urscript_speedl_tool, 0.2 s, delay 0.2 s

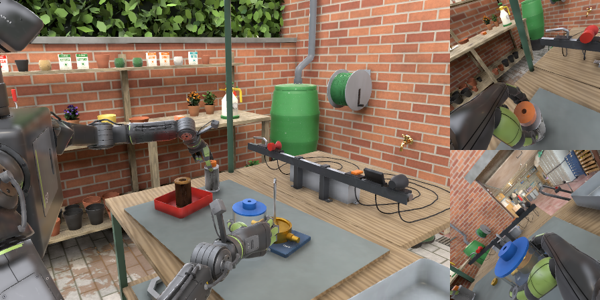R 50 405 798, -9 18 98, 100 0 9, 75, tips 15 1 124, 21 92 125, 4 92 125, -13 93 122, -27 91 109. L -66 425 1319, 35 94 1, 4 0 -100, 51, tips 15 -12 124, 24 -78 125, 6 -78 125, -10 -40 62, -21 -39 56. Base. Camera 540, -1 26 97, 100 3 0

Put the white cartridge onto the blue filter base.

speedl(in_tool([0.000, 0.000, 0.000, 0.00, 0.00, 0.00]), a=5) # right
rq_move(94) # right
set_thumb([0.000, 0.000, 0.000]) # right
set_index([0.000, 0.000, 0.000]) # right
set_middle([0.000, 0.000, 0.000]) # right
set_ring([0.000, 0.000, 0.000]) # right
set_little([0.000, 0.000, 0.000]) # right
speedl(in_tool([0.106, 0.102, -0.154, -0.11, 0.00, 0.28]), a=5) # left
rq_move(159) # left
set_thumb([0.000, 0.000, 0.000]) # left
set_index([0.000, 0.000, 0.000]) # left
set_middle([0.000, 0.000, 0.000]) # left
set_ring([0.000, -0.005, -0.005]) # left
set_little([-0.003, 0.000, -0.006]) # left
set_base([0.000, 0.000, 0.00])
